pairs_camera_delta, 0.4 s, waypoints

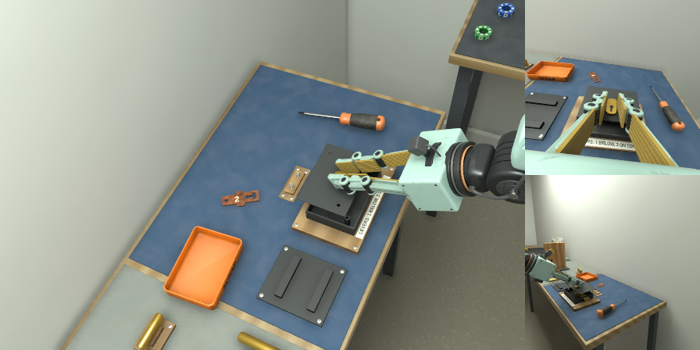R 163 -3 1073, -67 2 74, 47 -76 45, 25. Camera 990, -13 -56 -82

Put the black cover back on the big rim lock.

position x=+16 y=+18 z=-2 rotation rx=-0.5 ry=-0.1 rz=-0.4 grip=-25
